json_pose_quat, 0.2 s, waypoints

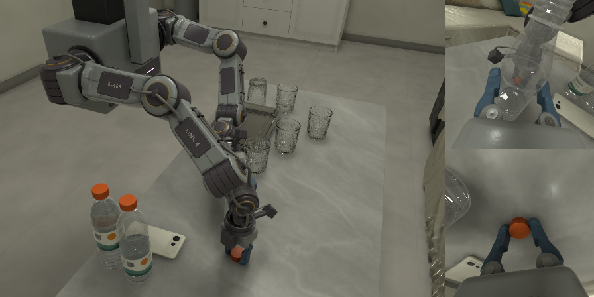R 498 -273 15, 0 0 -100, 93 -37 0, 30. L 457 -175 129, 54 -82 -21, -84 -55 -1, 60. Base. Camera 649 -804 701, -28 77 -58, 93 37 3
{"right": {"position": [0.498, -0.273, 0.015], "rotation": [0.001, -0.827, -0.562, 0.001], "gripper": 0.030}, "left": {"position": [0.457, -0.175, 0.129], "rotation": [0.295, 0.683, -0.372, 0.554], "gripper": 0.060}, "base": [0.000, 0.000, 0.000]}

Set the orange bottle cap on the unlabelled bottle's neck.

{"right": {"position": [0.497, -0.272, 0.034], "gripper": 0.000}, "left": {"rotation": [0.295, 0.683, -0.373, 0.554], "gripper": 0.054}}
